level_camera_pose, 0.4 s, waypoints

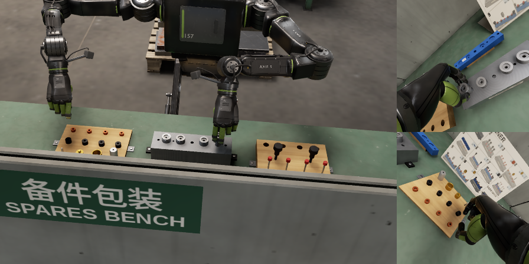R -390 977 1128, 0 100 0, 19 0 -98, 12, tips 17 28 106, 18 66 108, 6 43 74, -10 40 66, -22 39 60. L 103 971 1036, 0 100 3, 8 -3 100, 22, tips 15 -27 124, 24 -63 125, 6 -64 125, -10 -43 56, -21 -38 54. Base. Camera 1869, 3 68 73, 100 -4 0
R403744532500600500519500402012t500500500i500500500m500500500r500500500l500500500 L526743509500600503508497600022t500500500i500500500m500500500r500500500l500500500 B500500500

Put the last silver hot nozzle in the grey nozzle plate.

Rm500501500l501500499 L526749509500600503508497600007t502475491i498513496m500514494r500501499l501500500
